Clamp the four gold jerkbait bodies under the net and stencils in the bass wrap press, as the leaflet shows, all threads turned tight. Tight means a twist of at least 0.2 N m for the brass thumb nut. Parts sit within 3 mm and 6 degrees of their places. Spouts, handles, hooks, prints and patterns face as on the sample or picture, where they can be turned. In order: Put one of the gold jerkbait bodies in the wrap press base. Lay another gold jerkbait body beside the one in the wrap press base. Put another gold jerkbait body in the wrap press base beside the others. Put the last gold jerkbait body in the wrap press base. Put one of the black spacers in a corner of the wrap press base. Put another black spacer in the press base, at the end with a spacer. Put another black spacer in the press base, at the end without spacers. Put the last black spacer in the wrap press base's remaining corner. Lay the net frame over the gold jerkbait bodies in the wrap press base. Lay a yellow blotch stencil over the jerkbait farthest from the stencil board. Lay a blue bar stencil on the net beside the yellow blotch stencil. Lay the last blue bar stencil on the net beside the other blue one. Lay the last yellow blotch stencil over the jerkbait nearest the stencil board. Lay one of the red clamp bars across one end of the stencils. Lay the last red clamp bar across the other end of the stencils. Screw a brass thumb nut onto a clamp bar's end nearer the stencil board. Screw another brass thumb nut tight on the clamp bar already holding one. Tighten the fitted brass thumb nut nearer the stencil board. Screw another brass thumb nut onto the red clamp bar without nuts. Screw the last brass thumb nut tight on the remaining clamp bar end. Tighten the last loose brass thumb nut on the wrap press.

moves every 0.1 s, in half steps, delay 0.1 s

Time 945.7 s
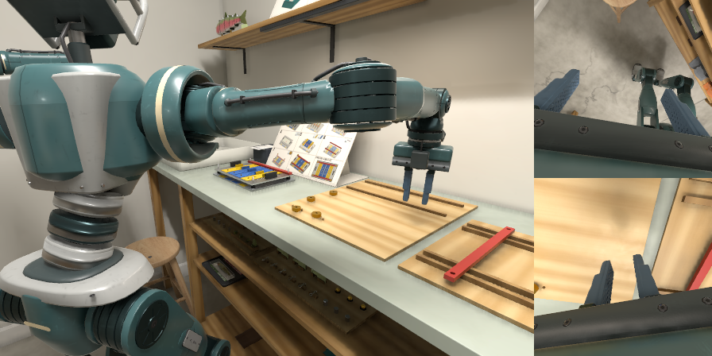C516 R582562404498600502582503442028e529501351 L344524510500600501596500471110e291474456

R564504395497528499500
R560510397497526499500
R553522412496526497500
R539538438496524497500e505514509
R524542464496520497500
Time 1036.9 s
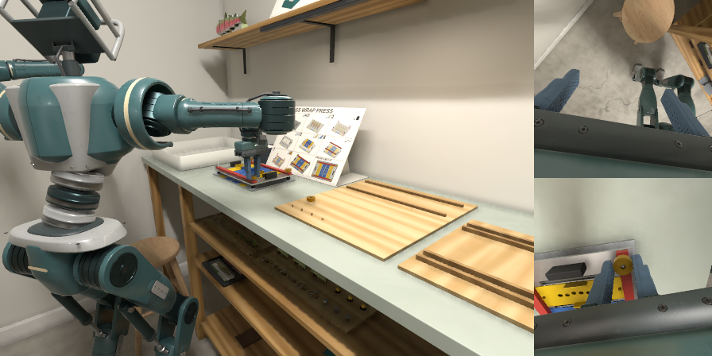C516 R482570495499600499430499428030e503511422 L308524559500600501596500471110e255476505

R500500500500388500500
R500500500501388502500
R500500500500388500500
R500500500500388500500
R500500500500386500500
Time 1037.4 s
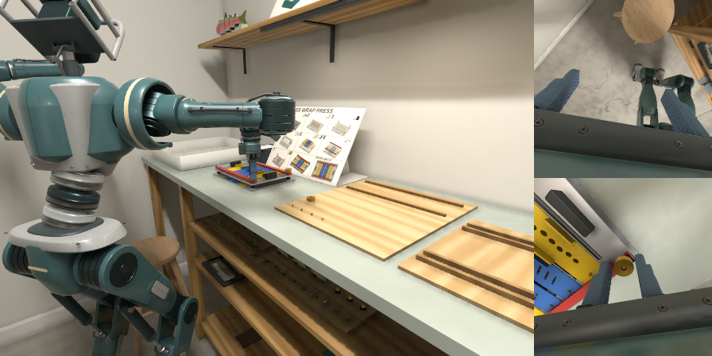C516 R482570495499600499525499403032e503511422 L308524559500600501596500471110e255476505

R500500500500388500500
R500500500501388502500
R500500500501388502500
R500500500500388500500
R500500500500388500500
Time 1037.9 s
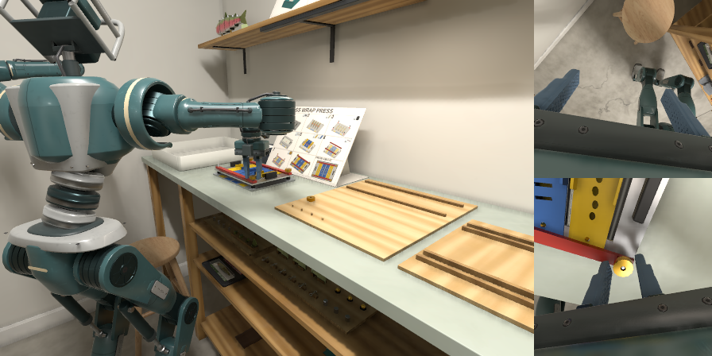C516 R482570495499600499596501472032e503511422 L308524559500600501596500470110e255476505

R500500500500388500500
R500500500500388500500
R500500500500388500500
R500500500501388502500
R500500500501388502500
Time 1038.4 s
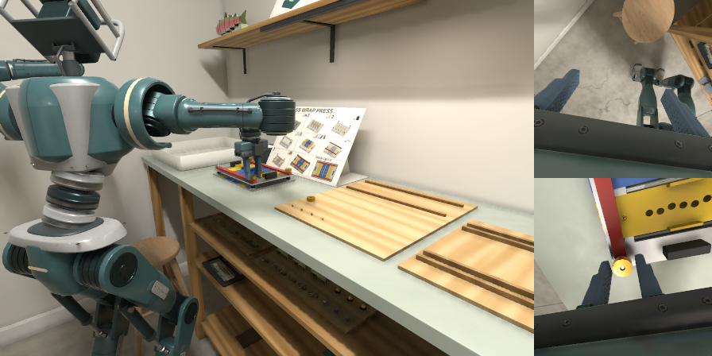C516 R482570495499600499573501568032e503511422 L308524559500600501596500471110e255476505

R500500500500388500500
R500500500500388500500
R500500500500388500500
R500500500500388500500
R500500500500388500500
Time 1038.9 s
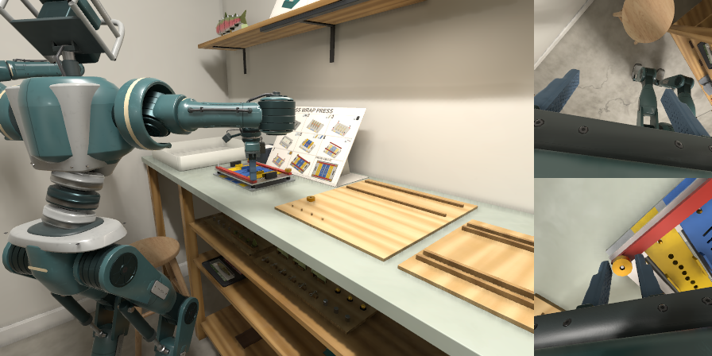C516 R482570495499600499479500598032e503511422 L308524559500600501596500470110e255476505

R500500500500388500500
R500500500500388500500
R500500500498388501500
R500500500498388501500
R500500500501394502500
